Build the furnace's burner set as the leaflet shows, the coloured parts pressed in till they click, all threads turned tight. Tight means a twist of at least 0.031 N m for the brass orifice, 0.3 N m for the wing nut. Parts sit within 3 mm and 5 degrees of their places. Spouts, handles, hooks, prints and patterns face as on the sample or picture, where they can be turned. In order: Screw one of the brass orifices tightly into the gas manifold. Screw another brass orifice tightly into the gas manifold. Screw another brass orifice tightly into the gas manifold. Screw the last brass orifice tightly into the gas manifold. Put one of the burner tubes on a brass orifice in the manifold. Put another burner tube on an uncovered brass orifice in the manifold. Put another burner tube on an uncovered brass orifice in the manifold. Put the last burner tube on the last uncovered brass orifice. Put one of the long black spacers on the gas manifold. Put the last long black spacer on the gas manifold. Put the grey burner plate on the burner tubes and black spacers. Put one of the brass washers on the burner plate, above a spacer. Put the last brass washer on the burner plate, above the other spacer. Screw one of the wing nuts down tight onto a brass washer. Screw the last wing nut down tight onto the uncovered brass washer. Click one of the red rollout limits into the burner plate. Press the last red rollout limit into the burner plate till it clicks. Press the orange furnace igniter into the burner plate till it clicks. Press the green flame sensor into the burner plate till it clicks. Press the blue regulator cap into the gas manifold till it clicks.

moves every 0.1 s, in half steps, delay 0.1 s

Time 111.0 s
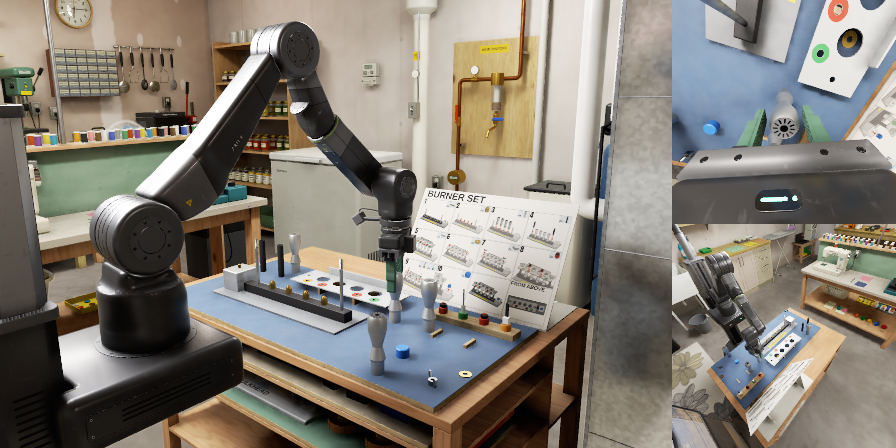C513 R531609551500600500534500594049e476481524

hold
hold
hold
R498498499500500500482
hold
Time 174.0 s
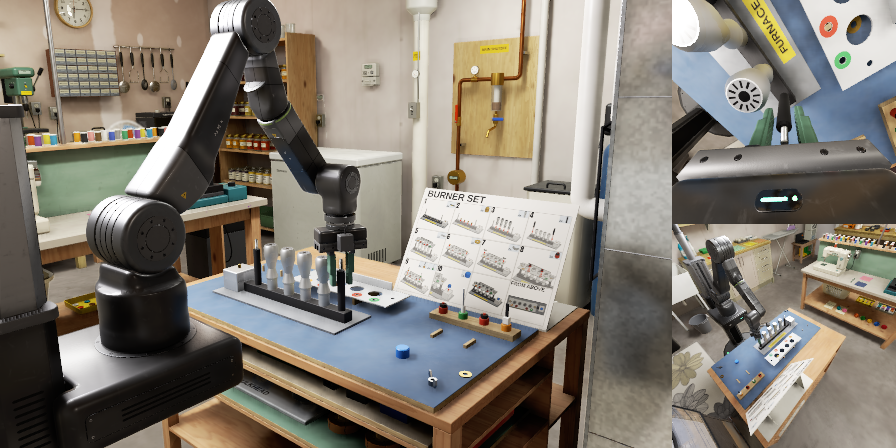C513 R500605551500600500595500532028e458469523

R499434502
R500422506500498500500
R505430522500494500500
R509450542500488500500
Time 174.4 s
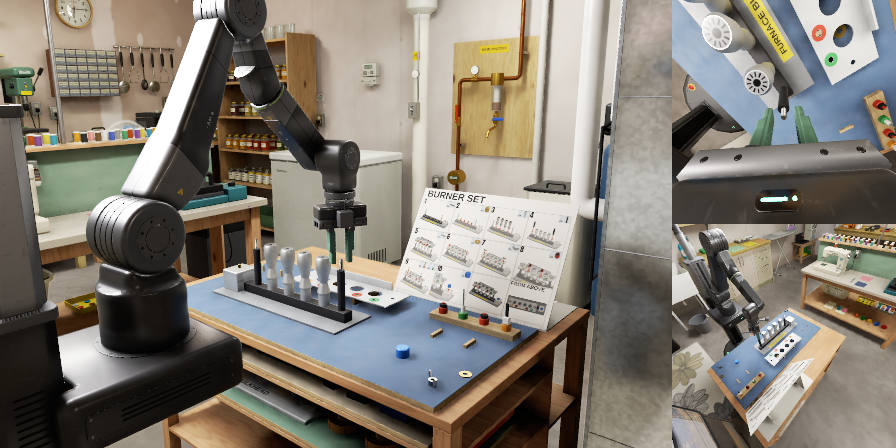C513 R501588553500600500594500534028e452461515

R514478567500482500500
R518500587500476500500
R519520598500474500500
R519534601500472500500
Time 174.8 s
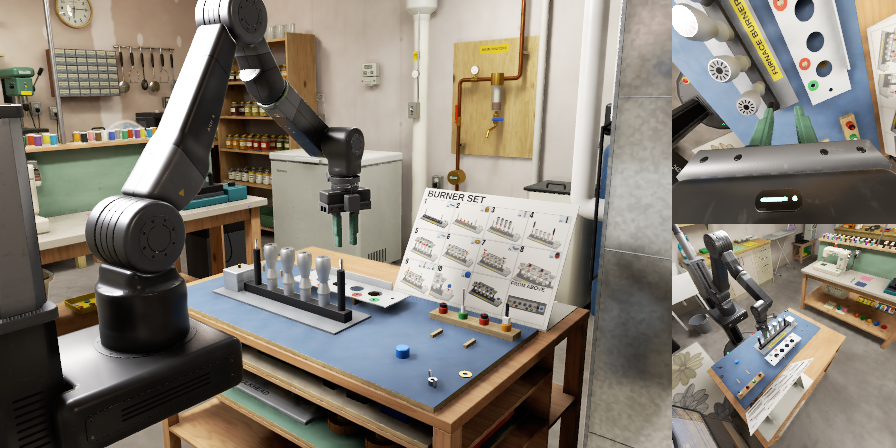C513 R504587568500600500588500547028e452465520

R519544598500472500500
R520550594503474500500
R518554589503476500500
R516558585501478498500
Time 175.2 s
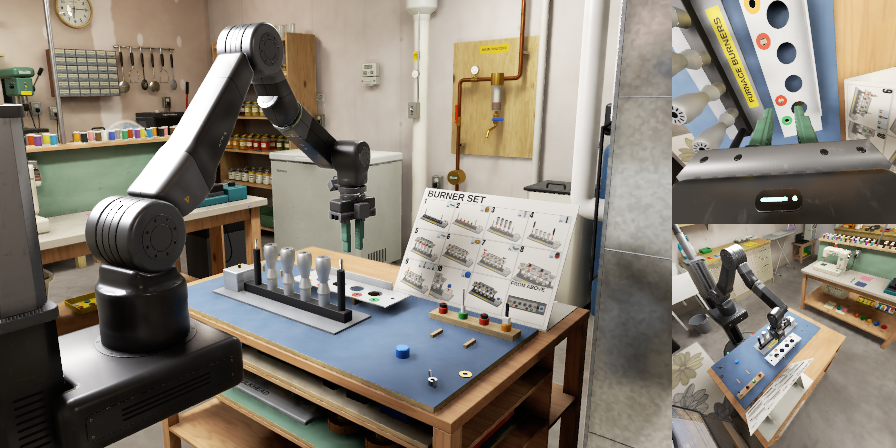C513 R508597590500600500577501564028e458478536

R515558574501480498500
R513556559503484500500
R508544533503490500500
R502532513
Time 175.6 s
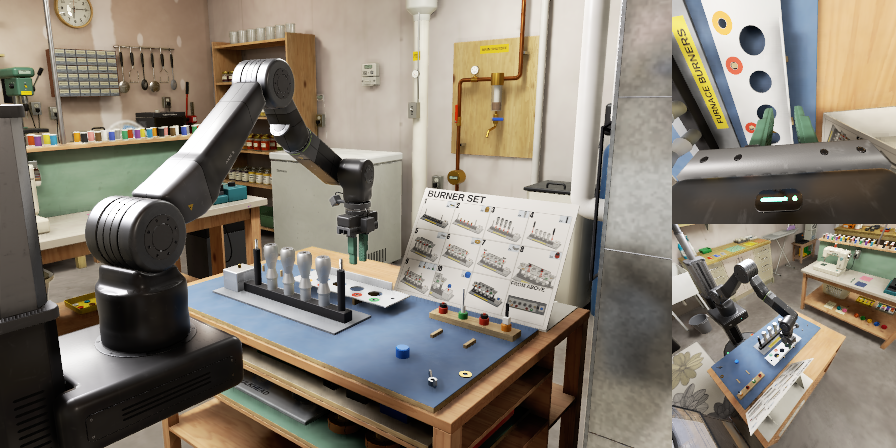C513 R512611605500600500567500574028e462496550

R499516502
R500504497500500500500
R500498497
hold
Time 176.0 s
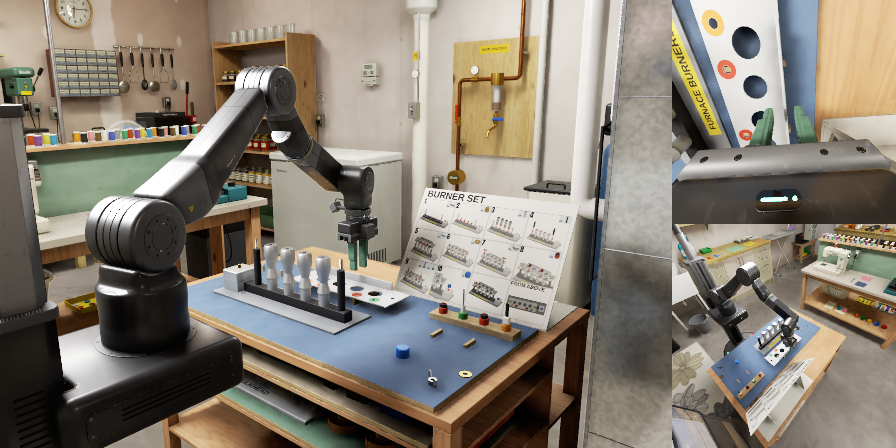C513 R512613606500600500567500575028e463498551

R500500497
R501510498
R501520498
R500528500
R498530499
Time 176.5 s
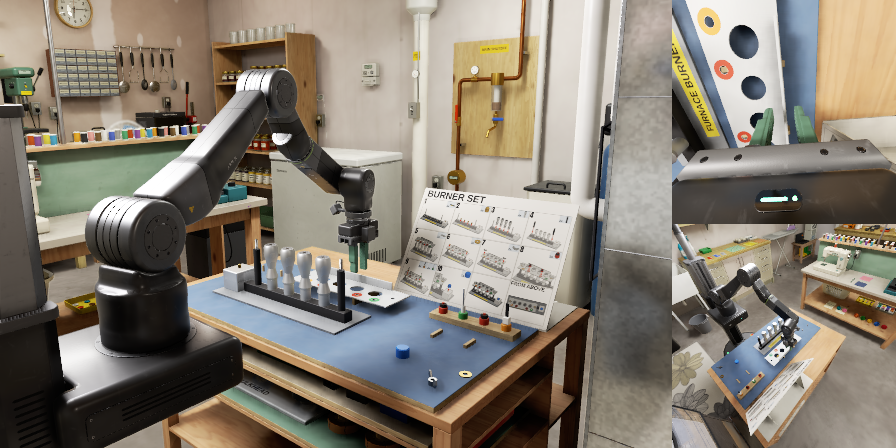C513 R512615606500600500567500575028e463499551

R498526499
R500520497
R500510497
hold
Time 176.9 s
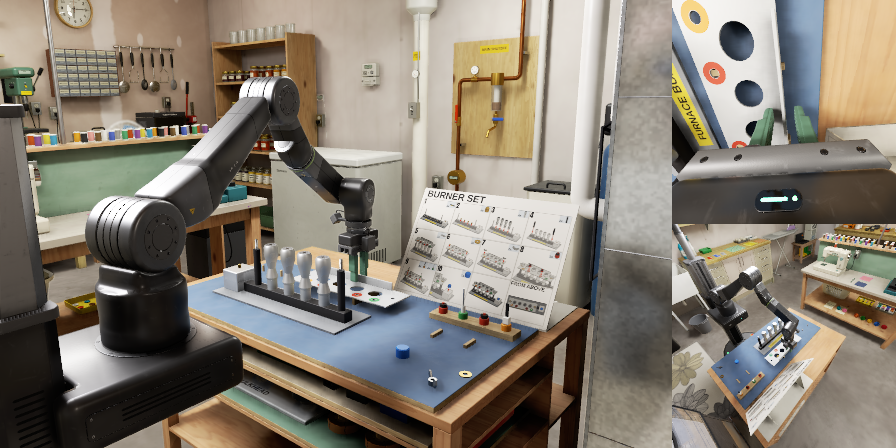C513 R512621606500600500567500575028e464503553

hold
R498498499500500500472
hold
hold
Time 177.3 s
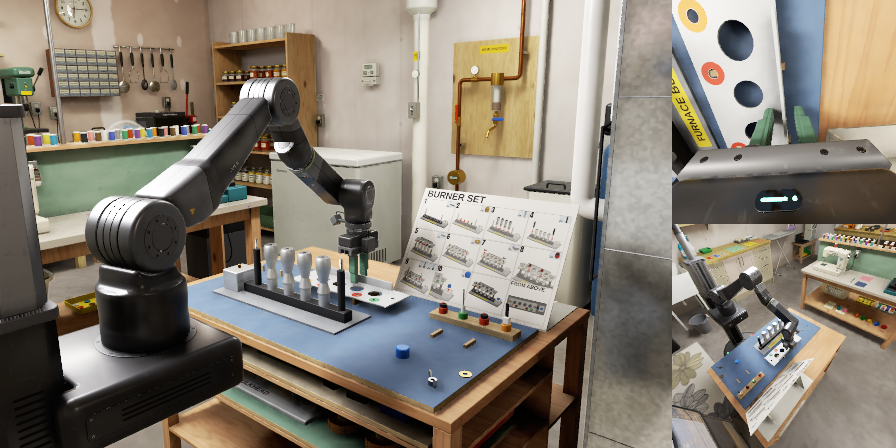C513 R512622606500600500567500575026e464503553

hold
R501494498
R501478498
R500454497
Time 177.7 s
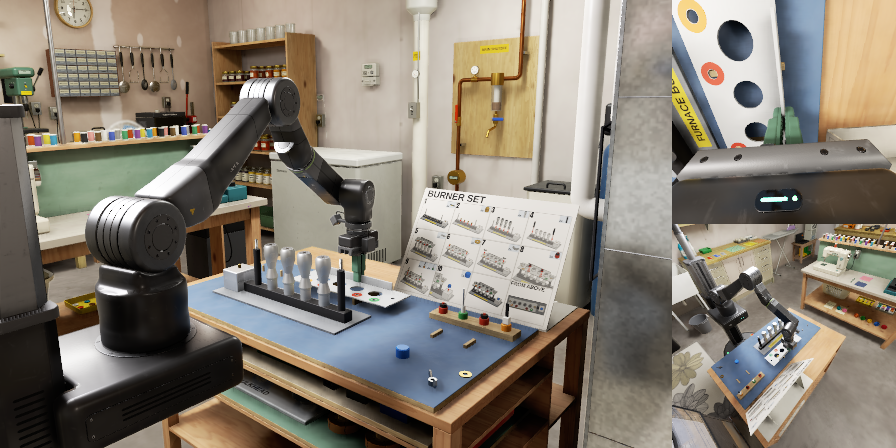C513 R512621606500600500567500575004e464503553

R498424499
R498402499500502500500
R495392496500508500500
R489392488500518500500
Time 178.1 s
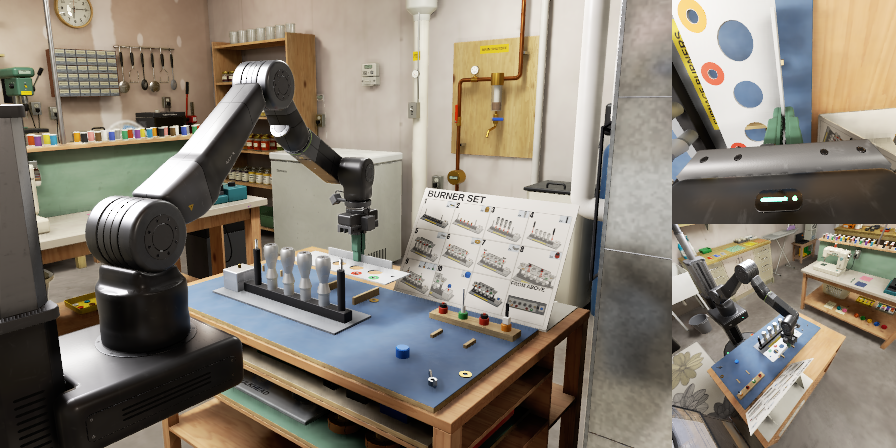C513 R512605606500600500568500574004e462495549

R480404480499538502500
R470416474499556502500
R464436469499566502500
R461450466500572500500
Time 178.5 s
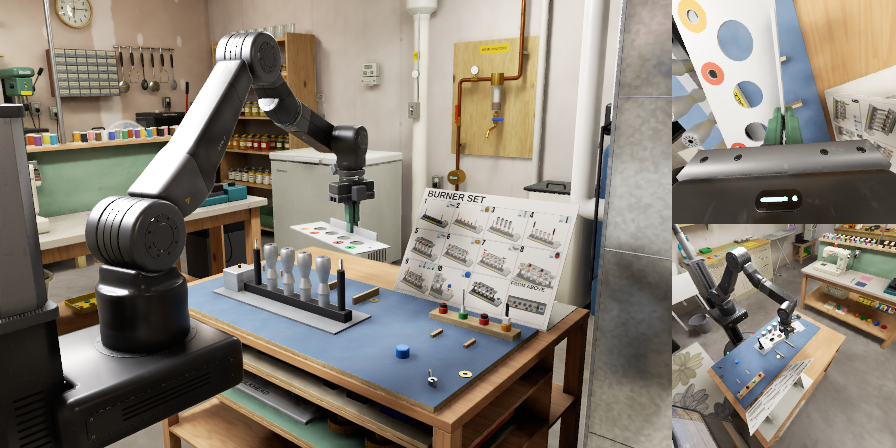C513 R506584601500600500591500541004e454479539

R462464465500574500500
R462470465499574502500
R462478465499574502500
R461482466499574502500
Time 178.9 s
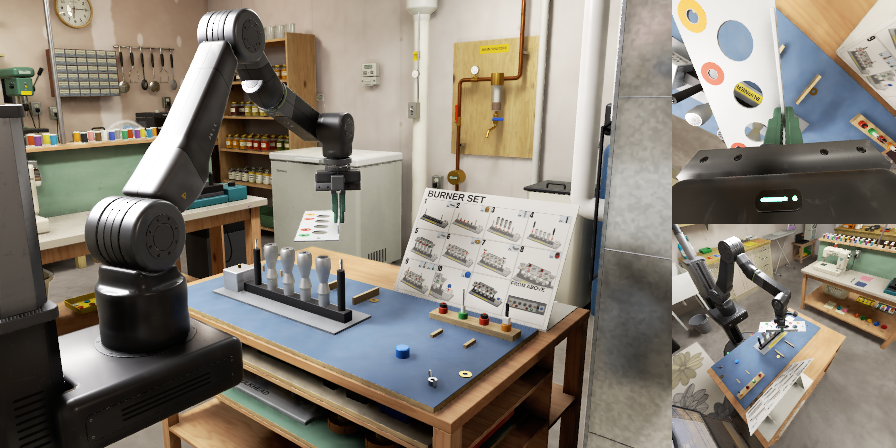C513 R497578593501600500599499484004e448470531

R459486465500574503500
R459488465500574503500
R461492466500574500500
R461496466500574500500
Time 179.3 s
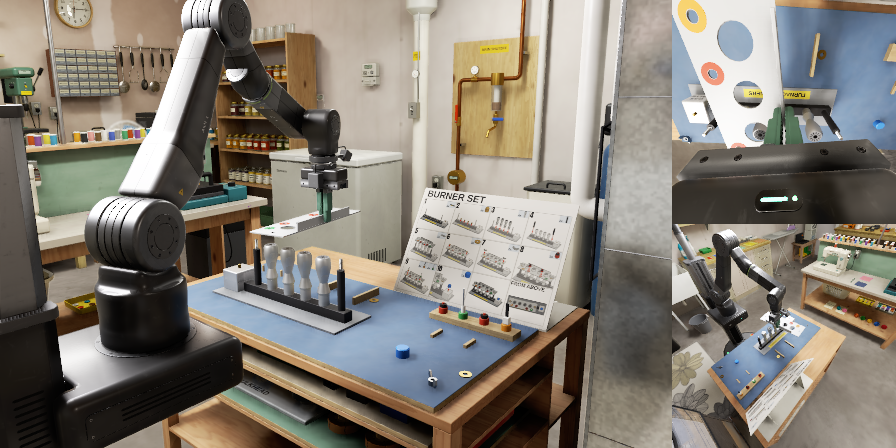C513 R489576586501600500574499433004e443465525

R459498465500574503500
R462498465500574503500
R462500465502574501500
R461504466502574501500
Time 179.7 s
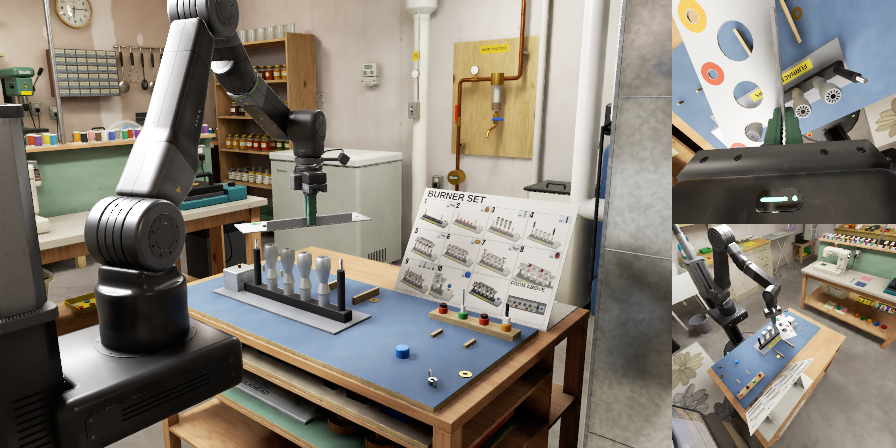C513 R481577580500600499533499406004e440461522

R459506465502574501500
R461508466502574501500
R461510466500572500500
R461514466500570500500
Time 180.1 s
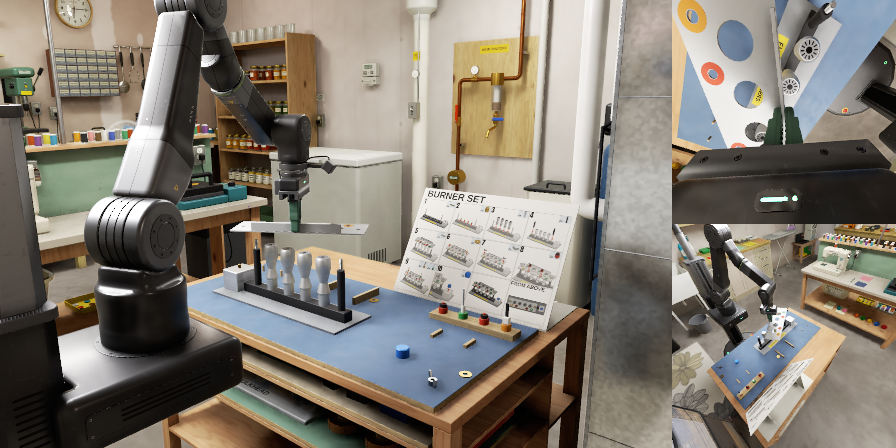C513 R472580572500600500470499405004e434457516

R468518470503564500500
R474520475503552500500
R483520486500530500500
R491520492500512500500
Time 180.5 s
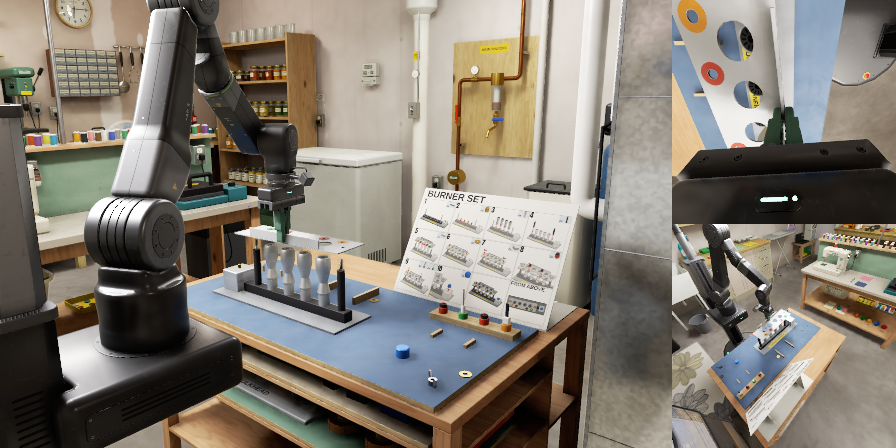C513 R466585567499600500436500423004e432457515

R498512496
hold
hold
R498496499501500498500
hold
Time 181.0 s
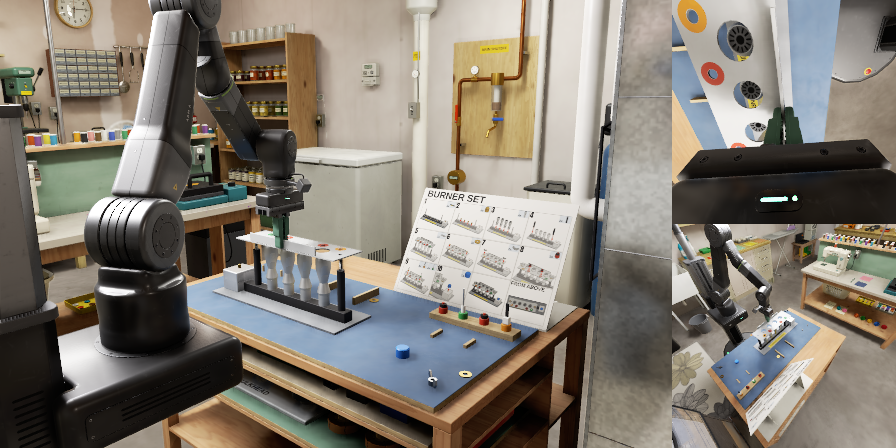C513 R466587567499600500435499424004e433457517

R500496497501502498500
hold
hold
R501506498
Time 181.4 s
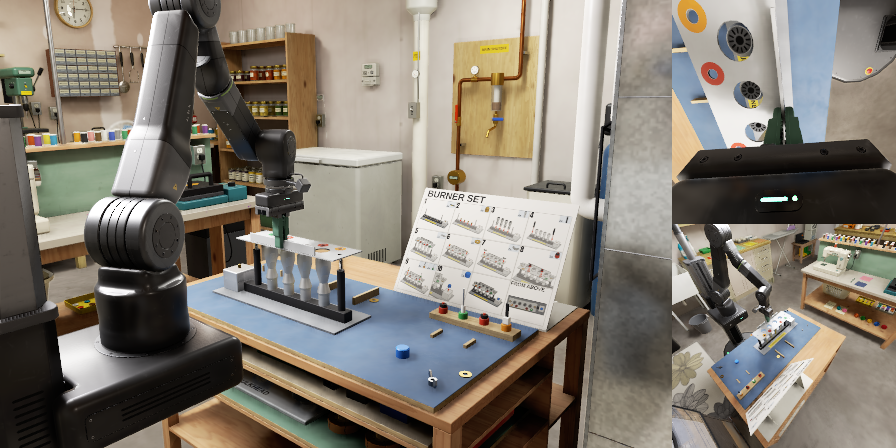C513 R466587566500600500434500425004e433457517

R500516497
R500512497
hold
hold
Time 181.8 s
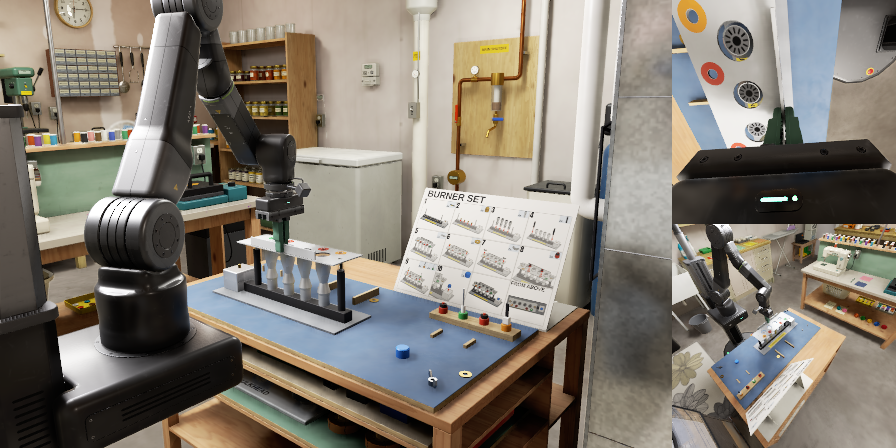C513 R466589566500600500434500425004e433458518

hold
R498502499
R498508499
R498512499
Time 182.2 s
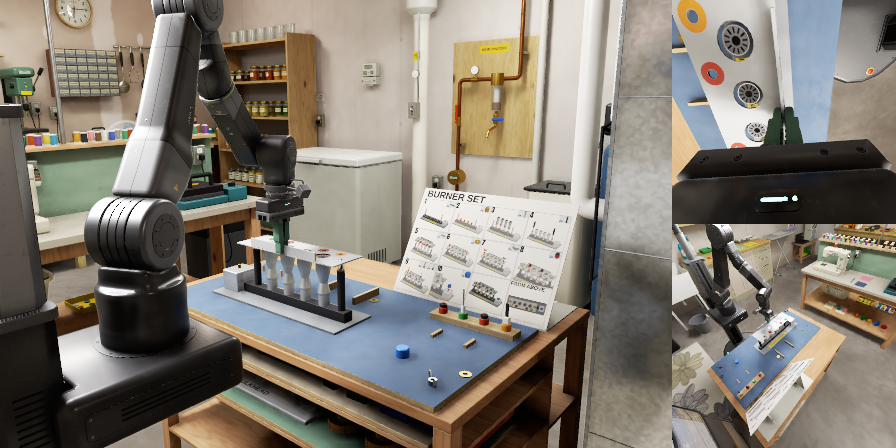C513 R466590566500600500434500425004e433459519

R498512499
R500510500
R500508500
R500506497
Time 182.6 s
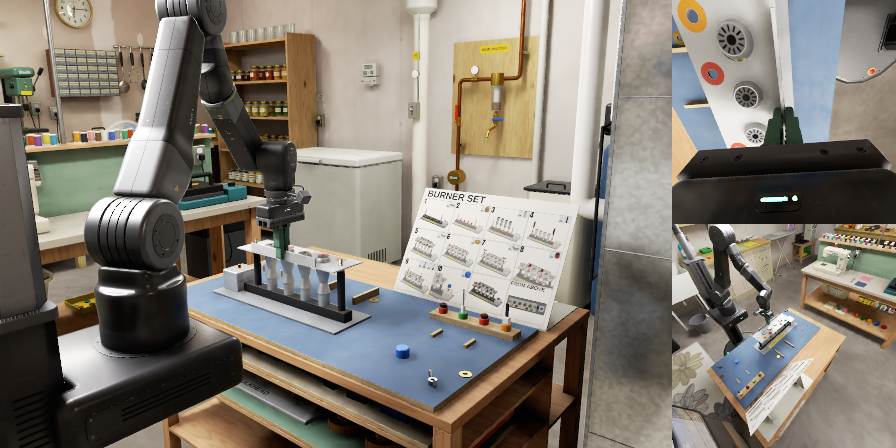C513 R466594566500600500434500425004e434460521

R500504497
R501500498
R502498501
R499496502
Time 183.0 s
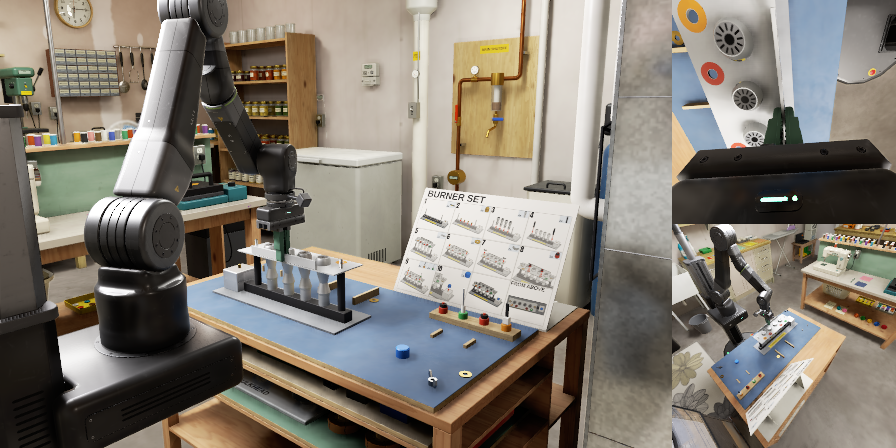C513 R466595567500600500435500424004e435461523

R496496502
R494494500
R494494498
R495496496
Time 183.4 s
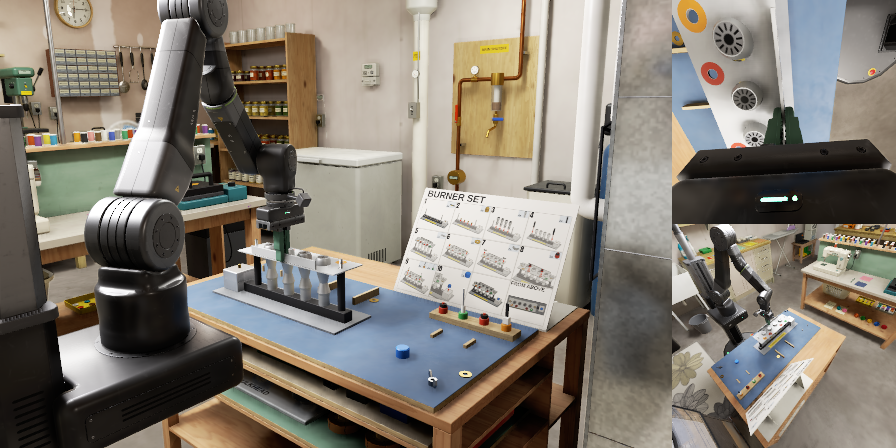C513 R466595566500600500434500425004e434461523

R498496496
hold
R500498500
hold
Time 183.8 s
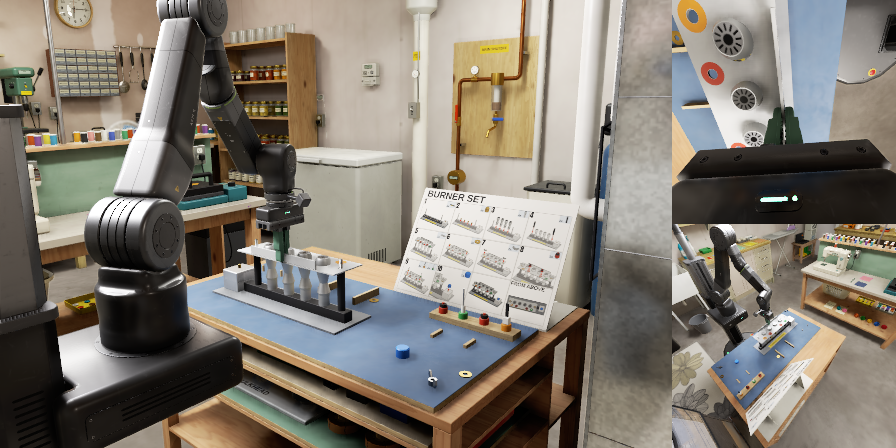C513 R466595566500600500434500424004e435461522

hold
hold
R498498499500500500532
hold
hold
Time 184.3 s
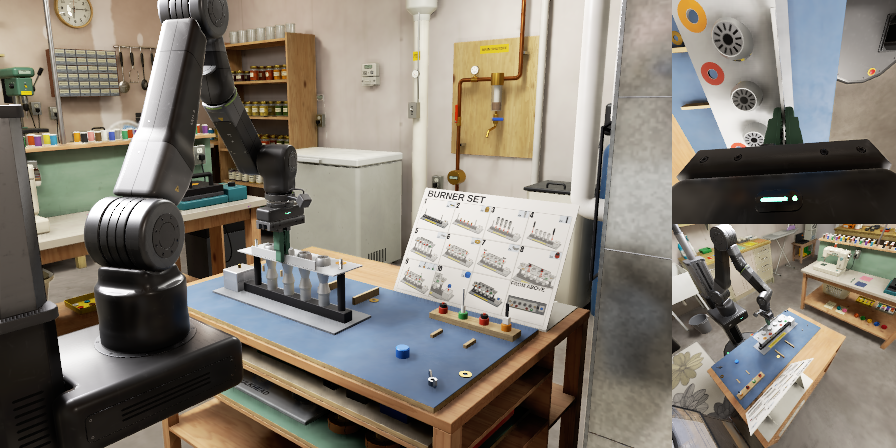C513 R466595566499600500434499425004e435461523

hold
R498498499
hold
R500496497
